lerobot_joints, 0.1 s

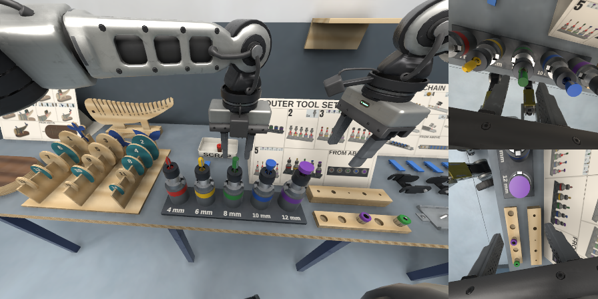R joints 146 80 -123 126 -70 103 142, 308 -328 245, 0 0 -100, 99 -13 0, 62. L joints 110 -3 -94 83 -70 88 -111, 372 -100 222, 0 0 -100, -28 -96 0, 40. Torso joints 431. Base. Camera 122 -18 462, 73 -16 -66, -21 -98 0
{"right_j1.pos": 145.8, "right_j2.pos": 80.4, "right_j3.pos": -123.4, "right_j4.pos": 125.7, "right_j5.pos": -70.3, "right_j6.pos": 102.6, "right_j7.pos": 142.5, "right_grip.pos": 57, "left_j1.pos": 109.8, "left_j2.pos": -3.3, "left_j3.pos": -93.6, "left_j4.pos": 83.0, "left_j5.pos": -70.0, "left_j6.pos": 88.0, "left_j7.pos": -110.8, "left_grip.pos": 37, "t1.pos": 431.0, "forward.pos": 0.0, "left.pos": 0.0, "turn_left.pos": 0.0}

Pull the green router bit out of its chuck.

{"right_j1.pos": 145.8, "right_j2.pos": 80.4, "right_j3.pos": -123.4, "right_j4.pos": 125.7, "right_j5.pos": -70.3, "right_j6.pos": 102.6, "right_j7.pos": 142.5, "right_grip.pos": 57, "left_j1.pos": 107.4, "left_j2.pos": -3.0, "left_j3.pos": -95.6, "left_j4.pos": 84.9, "left_j5.pos": -72.3, "left_j6.pos": 85.4, "left_j7.pos": -109.8, "left_grip.pos": 37, "t1.pos": 431.1, "forward.pos": -0.2, "left.pos": 0.0, "turn_left.pos": 0.0}
